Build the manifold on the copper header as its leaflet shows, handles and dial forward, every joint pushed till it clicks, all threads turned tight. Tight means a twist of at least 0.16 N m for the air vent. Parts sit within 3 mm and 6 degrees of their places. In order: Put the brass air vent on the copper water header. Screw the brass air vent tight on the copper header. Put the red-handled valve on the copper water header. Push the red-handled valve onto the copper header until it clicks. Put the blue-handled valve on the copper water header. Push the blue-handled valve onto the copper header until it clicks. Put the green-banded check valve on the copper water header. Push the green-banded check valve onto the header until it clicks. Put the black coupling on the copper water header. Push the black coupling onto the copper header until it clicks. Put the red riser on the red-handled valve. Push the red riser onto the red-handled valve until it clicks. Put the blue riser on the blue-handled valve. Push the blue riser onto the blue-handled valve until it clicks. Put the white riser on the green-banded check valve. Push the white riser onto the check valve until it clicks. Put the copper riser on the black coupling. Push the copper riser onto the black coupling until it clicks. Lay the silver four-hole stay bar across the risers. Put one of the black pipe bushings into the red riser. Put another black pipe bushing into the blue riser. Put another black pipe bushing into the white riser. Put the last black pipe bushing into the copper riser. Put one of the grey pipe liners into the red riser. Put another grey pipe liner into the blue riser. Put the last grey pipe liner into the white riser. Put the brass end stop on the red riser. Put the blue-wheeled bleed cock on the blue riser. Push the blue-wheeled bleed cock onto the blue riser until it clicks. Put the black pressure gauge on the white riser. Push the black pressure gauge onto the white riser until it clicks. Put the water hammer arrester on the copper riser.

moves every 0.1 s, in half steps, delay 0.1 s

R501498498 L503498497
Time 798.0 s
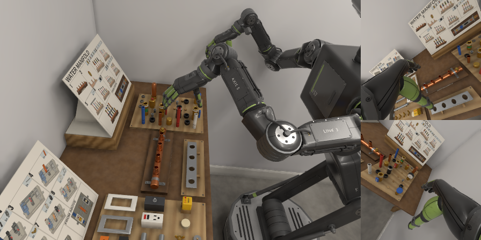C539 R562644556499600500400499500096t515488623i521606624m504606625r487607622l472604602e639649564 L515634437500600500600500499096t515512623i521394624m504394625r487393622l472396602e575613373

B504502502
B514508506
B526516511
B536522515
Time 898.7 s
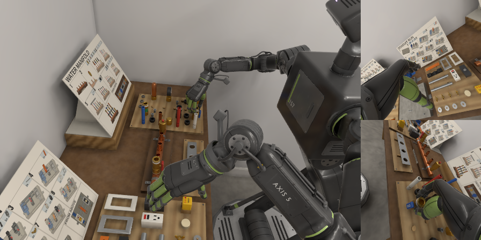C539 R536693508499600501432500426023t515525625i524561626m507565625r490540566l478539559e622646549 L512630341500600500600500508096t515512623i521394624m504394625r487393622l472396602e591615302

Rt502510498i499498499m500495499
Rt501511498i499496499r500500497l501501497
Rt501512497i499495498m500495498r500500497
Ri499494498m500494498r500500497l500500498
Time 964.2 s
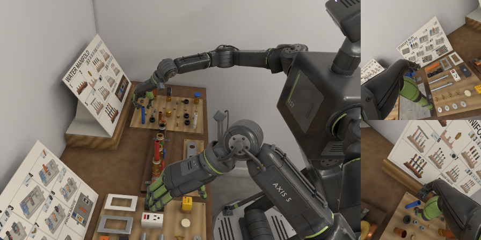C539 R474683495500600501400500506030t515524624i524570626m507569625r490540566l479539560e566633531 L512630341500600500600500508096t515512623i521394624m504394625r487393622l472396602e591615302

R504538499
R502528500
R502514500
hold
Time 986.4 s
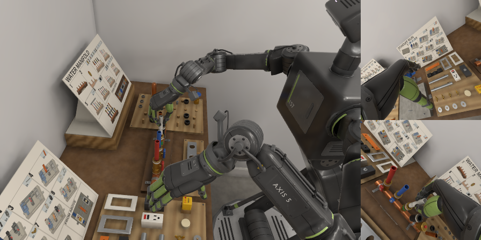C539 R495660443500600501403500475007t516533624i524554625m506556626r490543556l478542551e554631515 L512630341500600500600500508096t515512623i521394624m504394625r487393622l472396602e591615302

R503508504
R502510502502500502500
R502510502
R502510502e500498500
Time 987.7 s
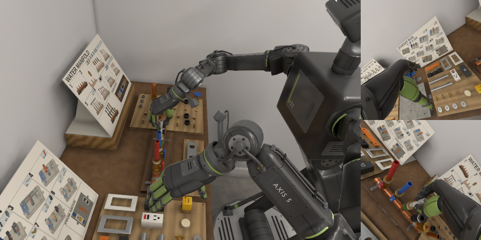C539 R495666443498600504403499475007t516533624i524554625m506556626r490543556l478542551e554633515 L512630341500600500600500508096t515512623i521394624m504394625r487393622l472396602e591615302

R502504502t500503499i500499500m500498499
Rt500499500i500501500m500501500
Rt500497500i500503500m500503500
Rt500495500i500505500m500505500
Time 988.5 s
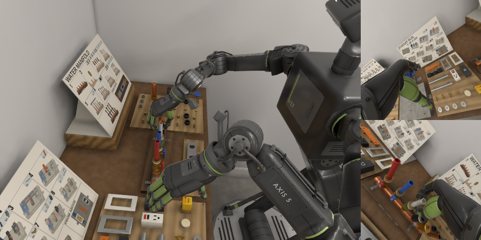C539 R495667443498600504403499475024t515526624i525564625m507565626r490541559l478541553e555634515 L512630341500600500600500508096t515512623i521394624m504394625r487393622l472396602e591615302

R503484504l500500503
R503472504498500500500r500500502l500500502
R503462504496500499500r500500502
R503458504r500500502
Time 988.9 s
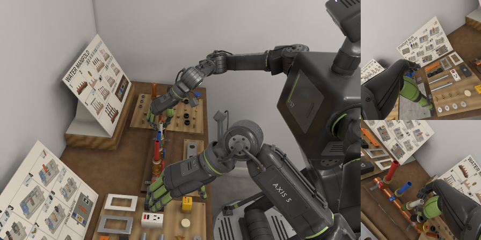C539 R495665444498600504403499475023t515528624i524565625m507566626r490540563l478540558e554633515 L512630341500600500600500508096t515512623i521394624m504394625r487393622l472396602e591615302

R503462504498500498500r500500502l501500501
R504472501498500498500
R503484504
hold
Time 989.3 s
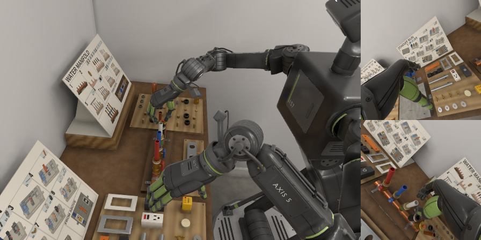C539 R496658444499600501403499475023t515528624i524565625m507566626r490540566l479539559e554630516 L512630341500600500600500508096t515512623i521394624m504394625r487393622l472396602e591615302

hold
Rt500505500i500495500m500494500
hold
Rt500505500i500495500m500494500
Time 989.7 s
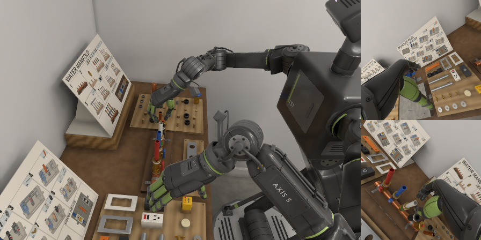C539 R496656444499600501403499476020t515529624i524564625m507564626r490540566l479540560e553629516 L512630341500600500600500508096t515512623i521394624m504394625r487393622l472396602e591615302

Rt500505500i500495500m500494499
Ri500495500m500494500
Rt499505500i500495500m500494500
Rt499505500i500494500m500495500
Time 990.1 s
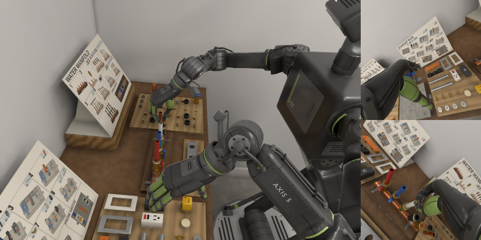C539 R496656444499600501403499476005t516536625i524557626m507555626r490540566l479540560e553629516 L512630341500600500600500508096t515512623i521394624m504394625r487393622l472396602e591615302

Rt500505500i500494500
R502500502t500504500i500497500
R502510502t501506498i499496498m499496498r500500499
R504522501t501511496i498494498m499494497r500500497l500500498
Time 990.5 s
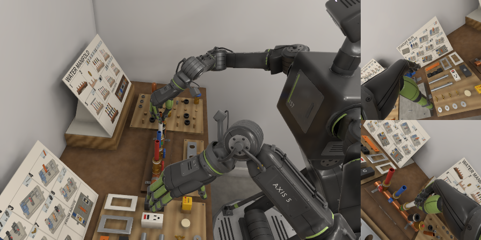C539 R496657444499600501403499476000t515541625i524551626m507552626r490540566l479540560e553629516 L512630341500600500600500508096t515512623i521394624m504394625r487393622l472396602e591615302

R504526501t501511496l500500497
R504524501t500504499i500498499m500498499r500500497
R505530503t501503499r500500497l500500498
R503532505l500500498
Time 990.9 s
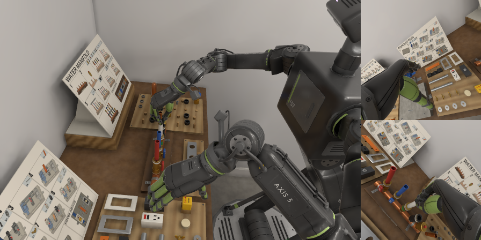C539 R496659443497600500403497476000t514541624i523549625m506550625r490540562l479540557e554631516 L512630341500600500600500508096t515512623i521394624m504394625r487393622l472396602e591615302

R505532505t502510496i499497499m500496498r500501498l500501498
Rt502517493i498495498m499494497r500501498l500501498
R505518505t502518493m499492497r500501498l501501498
R505504505i499495498r500501497l501501498
R503488505l500501498
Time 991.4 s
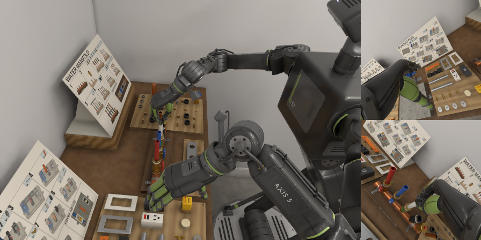C539 R496660443497600500403497476000t514541624i523548624m505548624r490541559l478541554e554632516 L512630341500600500600500508096t515512623i521394624m504394625r487393622l472396602e591615302

R503476504t502513495i499495498m500494497
R504476501t501510496i498496498m500497497r500501499
Rt501511496m500496497r500501500
Rt502513495i498495498m500495497
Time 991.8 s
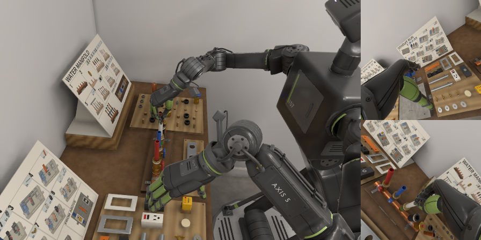C539 R496657444499600501403499476000t515543624i524549625m506549625r490542557l478542552e553630515 L511630341500600500600500508096t515512623i521394624m504394625r487393622l472396602e591615302

Rt502514495i498494498
R500496502t502515494i498493497m499494496
R501486504t502516494i498492497m499493496r499500499e496488501
R502478508500502500500t501512496i499494498m499495498l500500499e497482505
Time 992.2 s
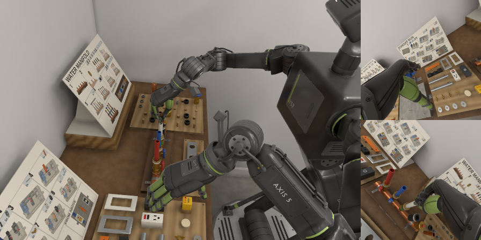C539 R496656444499600501403499476000t515543624i523550625m507549625r490543557l478542552e553630515 L512630341500600500600500508096t515512623i521394624m504394625r487393622l472396602e591615302

R502478528500504500500t501504497i500501499m500501499r500500501l501499501
R500486551500506500500t500490500i502514502m500512501r501497503l501498504
R499510574500508500500t500481501i502516501m500519501r500498505l500499505
R497532586500508500500t500481501i500516500m500517501r500499504l500499503
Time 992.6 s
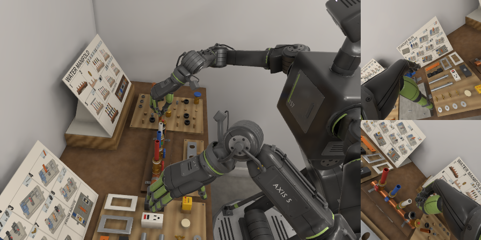C539 R495652449499600501402499478000t515542623i524554625m506553624r490541558l479540553e555627519 L512630341500600500600500508096t515512623i521394624m504394625r487393622l472396602e591615302

R496542593500510498500r500500503l500500502
R498542592498512498500t500496500i499504499m500503500r500500502l500500502
R498542590498510500500r500500502
R497542588500510502500r500500502l500500502
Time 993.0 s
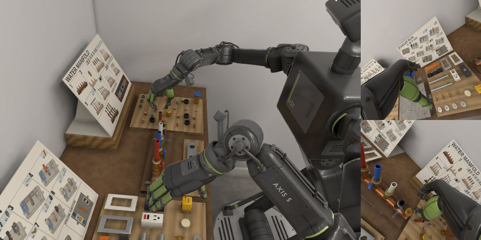C539 R494661469500600501401500486031t515524624i524569625m506570625r490540563l478540557e565629531 L512630341500600500600500508096t515512623i521394624m504394625r487393622l472396602e591615302

R498544590500510500500r500500502
R497544584500510500500r500500502
R497548568500508500500l501499501e531500524
R500550543500506500500e519500514
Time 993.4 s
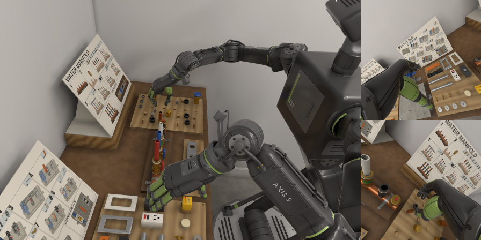C539 R494671488500600501400500493031t515524624i524569625m506570626r490540565l478540559e575630541 L512630341500600500600500508096t515512623i521394624m504394625r487393622l472396602e591615302

R502542522e511510504
R502530508e504510499
hold
R502502500
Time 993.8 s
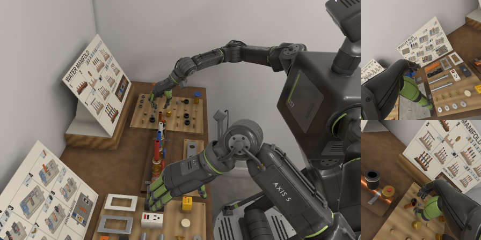C539 R493680494500600501400500496031t515524624i524569625m506570626r490540566l479539560e578631543 L512630341500600500600500508096t515512623i521394624m504394625r487393622l472396602e591615302

hold
R502498500
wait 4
R502498498
hold
hold
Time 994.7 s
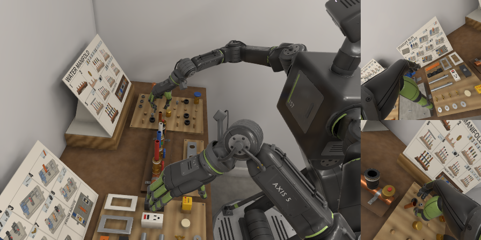C539 R493681494500600501400500496031t515524624i524569625m506570626r490540566l479539560e578631543 L512630341500600500600500508096t515512623i521394624m504394625r487393622l472396602e591615302

hold
R502508500
R504522499
R504534499
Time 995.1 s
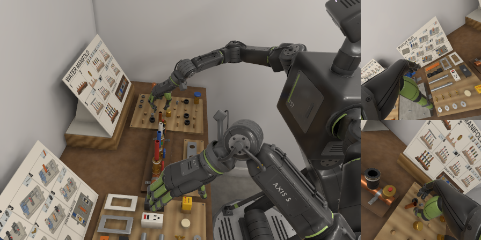C539 R493681494500600501400500496031t515524624i524569625m506570626r490540566l479539560e578632542 L512630341500600500600500508096t515512623i521394624m504394625r487393622l472396602e591615302

R502540500500500502500
R502536500
R504528499
R502514500
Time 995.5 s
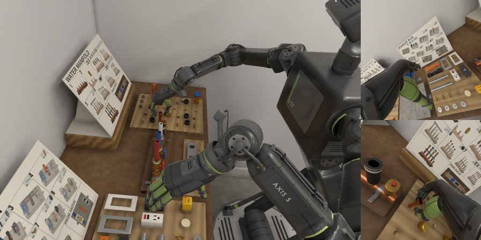C539 R493690494499600501400499496031t515524624i524569625m506570626r490540566l479539560e579635541 L512630341500600500600500508096t515512623i521394624m504394625r487393622l472396602e591615302

R502504500
hold
Rt500505500i500496500m500495500
hold
Rt500505500i500496500m500494500
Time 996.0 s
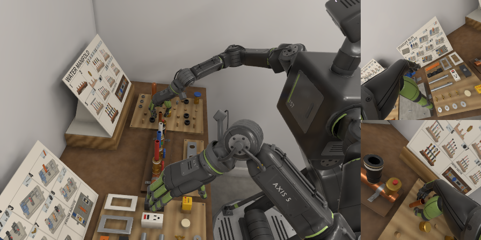C539 R493692494499600501400499496029t515525624i524569625m506569626r490540566l479539560e579636541 L512630341500600500600500508096t515512623i521394624m504394625r487393622l472396602e591615302

Rt500504500i500496500m500494500
Rt500504500i500496500m500494500
Rt500504500i500496500m500494500
Rt500504500i500495500m500494500
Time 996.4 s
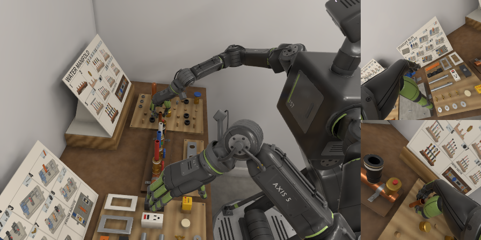C539 R493692494499600501400499496017t515530624i524564625m506561626r490540566l479539560e579636541 L512630341500600500600500508096t515512623i521394624m504394625r487393622l472396602e591615302

Rt500502500i500495500m500497499
Rt500499500i500495500m500500499
Ri500495500
Ri500495500
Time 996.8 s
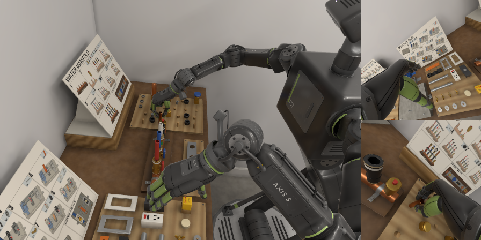C539 R493692494499600501400499496011t515532625i524557625m506558626r490540566l479539560e579636541 L512630341500600500600500508096t515512623i521394624m504394625r487393622l472396602e591615302

Rt500506498i499499499m500498499
Rt501512497i499498498m500496498r500500498l500500498
Rt501510498r500500497l501500497
Rt501510497i499496498m500495498r500500497
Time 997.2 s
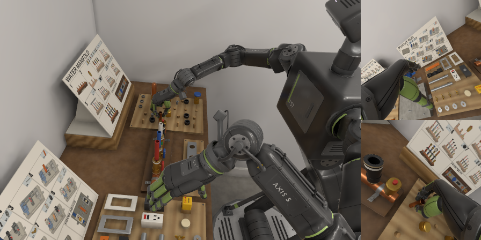C539 R493692494499600501400499496009t515533624i524556625m506558625r490540566l479539559e579636541 L512630341500600500600500508096t515512623i521394624m504394625r487393622l472396602e591615302

Rt501510497i498494498m500494498r500500497l501500497
Rt501511496m500493497r500500497
Rt501511497r500500497l500500498
Rr500500497l500500498
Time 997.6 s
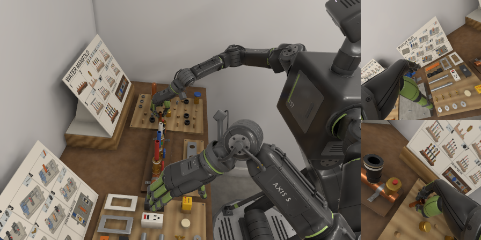C539 R493692494499600501400499496008t515534624i524556625m506558625r490540562l479539556e579636541 L512630341500600500600500508096t515512623i521394624m504394625r487393622l472396602e591615302

R502496500l500500498
R502488500r500501498l500501498
R502478500
R502474502
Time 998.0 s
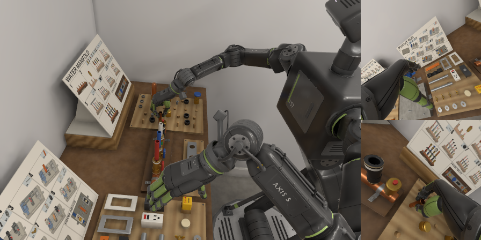C539 R493692494499600501400499496008t515534624i523555625m506557625r491540559l479539553e579635541 L512630341500600500600500508096t515512623i521394624m504394625r487393622l472396602e591615302

R502472502r499501499l500501499
R500470500
R500466500
R504454497i499495498r500501499l500501499
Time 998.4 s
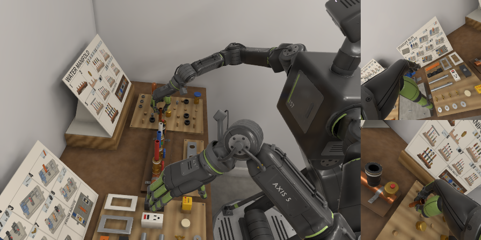C539 R493686494499600501400499496008t515534624i523555625m506557625r490541557l479541552e579633542 L512630341500600500600500508096t515512623i521394624m504394625r487393622l472396602e591615302

R504440491
R505426473
R505418454500502500500
R509426431e453486469
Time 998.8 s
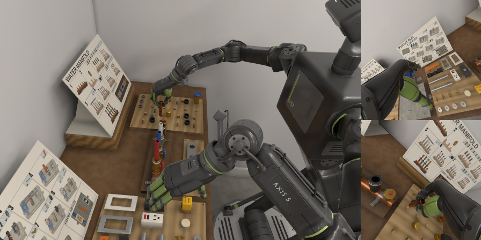C539 R494673491499600501400499496008t515534624i523555625m506557625r490542556l478542551e577630542 L512630341500600500600500508096t515512623i521394624m504394625r487393622l472396602e591615302

R510438416500504500500
R510448408
R512458406500504498500t501513496m499492497r500501499
R512474416500504498500t501511497i499496499m499493497
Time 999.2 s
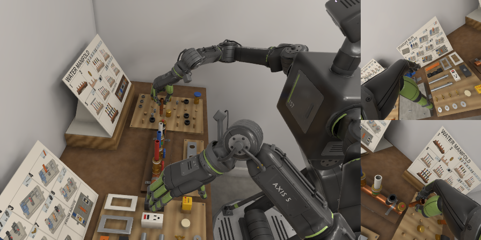C539 R495661476499600500400499498008t515534624i523555625m507557625r490542556l478542551e566629534 L512630341500600500600500508096t515512623i521394624m504394625r487393622l472396602e591615302

R509490431
R507510462500502500500
R504520487
R502516500
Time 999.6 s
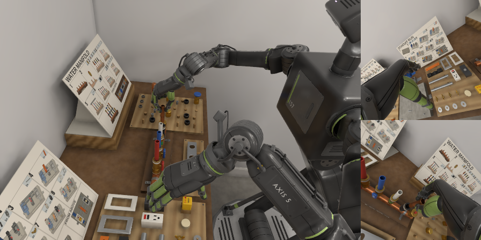C539 R497658459500600501400500500007t516534624i523556625m506557625r490543556l478542551e558630523 L512630341500600500600500508096t515512623i521394624m504394625r487393622l472396602e591615302

R502504502
hold
hold
hold
hold
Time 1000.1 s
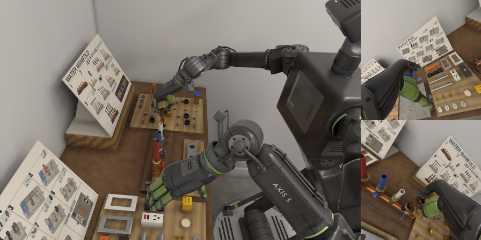C539 R497660458500600500400500501007t515534624i523556625m506557625r490543556l478542551e559631523 L512630341500600500600500508096t515512623i521394624m504394625r487393622l472396602e591615302

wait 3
R503498504
Rt500511497
hold
hold
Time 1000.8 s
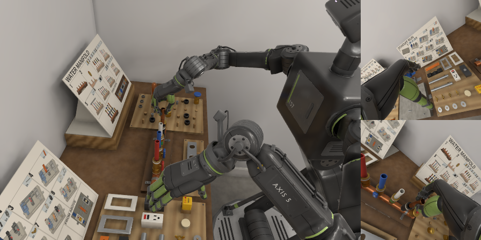C539 R497660459500600500400500501007t515534624i523556625m506557625r490543556l478542551e559631523 L512630341500600500600500508096t515512623i521394624m504394625r487393622l472396602e591615302

R502500502502500502500
R502504500505500503500
R502508498505500503500
R502510500
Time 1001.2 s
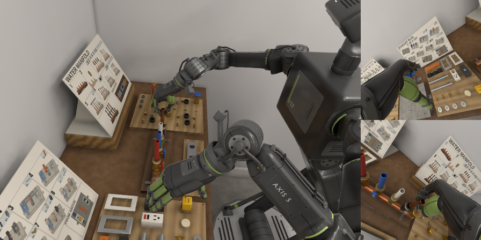C539 R497661459499600503400498501007t515534624i523556625m506557625r490543556l478542551e559631523 L512630341500600500600500508096t515512623i521394624m504394625r487393622l472396602e591615302

R502510502
R502510502
R502508502
R502508502
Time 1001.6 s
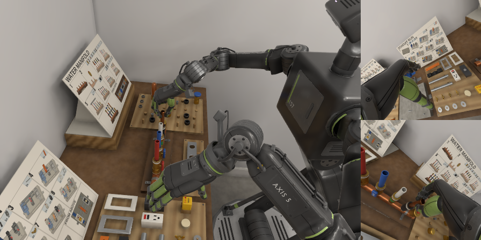C539 R497664459498600503400498501007t515534624i523556625m506557625r490543556l478542551e559633523 L512630341500600500600500508096t515512623i521394624m504394625r487393622l472396602e591615302

hold
hold
hold
R500502502
R500508502
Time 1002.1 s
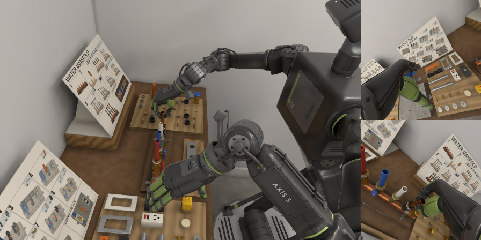C539 R497665459498600503400498501007t515534624i523556625m506557625r490543556l478542551e559633523 L512630341500600500600500508096t515512623i521394624m504394625r487393622l472396602e591615302

R500510502
R500508502t500508498i500497499m500495498
Rt500503499i500499499m500498499
Rt500499500i500501500m500501500
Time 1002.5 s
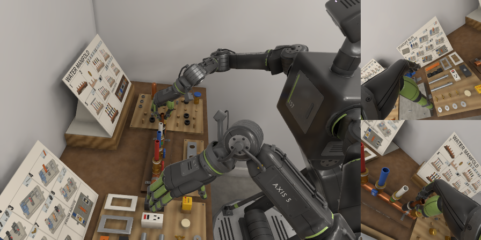C539 R496667459498600503400498500008t515534625i524556625m506557625r490543556l478542551e560634523 L512630341500600500600500508096t515512623i521394624m504394625r487393622l472396602e591615302

Rt500497500i500503500m500503500
R502498500t500495500i500505500m500505500
Rt500494500i500509500m500507500r500499504l500498504
Rt500497500i500507500m500505500r500499503l500499503
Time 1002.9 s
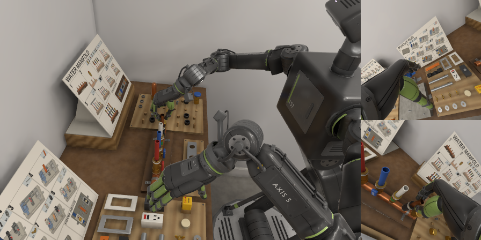C539 R496667459498600503400498501014t515530625i524559625m506561625r490543556l478542551e560634523 L512630341500600500600500508096t515512623i521394624m504394625r487393622l472396602e591615302

Rr500498506l501498505
R502496502t500501500r500499504l500500503
R503480504498500498500l500500503e496486503
R503464504r500500502l500500502
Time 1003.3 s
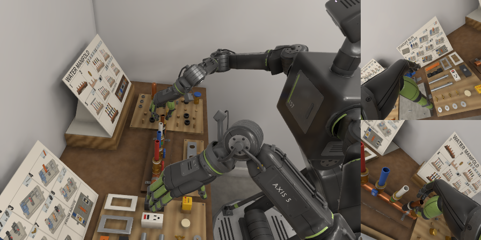C539 R496667459498600503400498501023t515527625i524566625m506566625r490541562l478540556e560634523 L512630341500600500600500508096t515512623i521394624m504394625r487393622l472396602e591615302

R503462505498500498500r500500502
R503466504r500500502l501500501
R503478504498500498500r500500502l501500501
hold
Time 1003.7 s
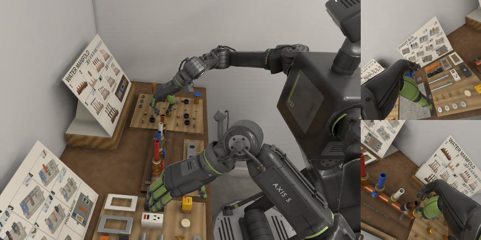C539 R497660459499600502400499501023t515528625i524566625m506566625r490541564l478540558e559630523 L512630341500600500600500508096t515512623i521394624m504394625r487393622l472396602e591615302

Rl500499501
Rt500506500i500496500m501495500r500500501
hold
Rt500506500i500496500m500495500
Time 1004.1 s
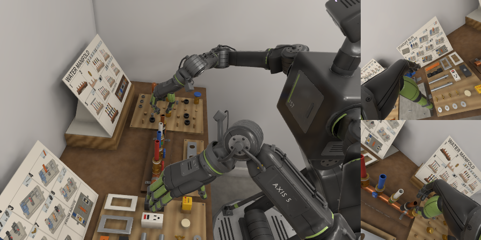C539 R497659459500600501400500501020t515529625i524565625m506564625r490540566l479539559e559630523 L512630341500600500600500508096t515512623i521394624m504394625r487393622l472396602e591615302

Rt500505500i500496500m500494500
Rt500505500i500496500m500495500
Rt500505500i500496500m500494500
Rt500505500i500495500m500494500
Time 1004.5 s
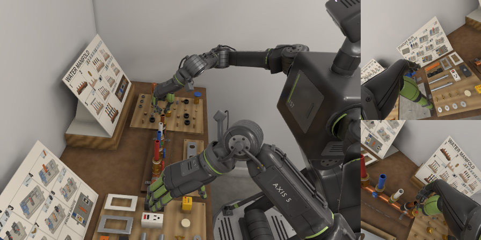C539 R497659459500600501400500501005t515537625i524559625m507556626r490540566l478539559e559630523 L512630341500600500600500508096t515512623i521394624m504394625r487393622l472396602e591615302

Rt500505499i500495500
Ri500495500
R502510502t500501499i500498500
R502524502t500506498i499498499m499496498r500500499
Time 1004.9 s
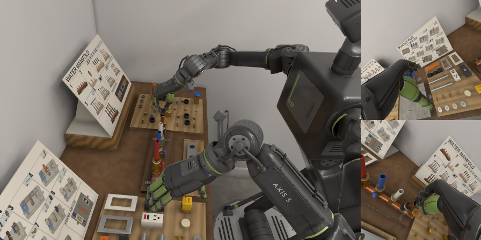C539 R497659459500600501400500501000t515542624i524553625m507552626r490540566l478539559e559630523 L512630341500600500600500508096t515512623i521394624m504394625r487393622l472396602e591615302

R502528502t501512496i498496498m499493497r500500497l501501498
R504524501t502517494i498494497m499492496
R504530501t501511497i499497499m500495498r500500497l501500497
R504532501t501511496r500500497l500500498
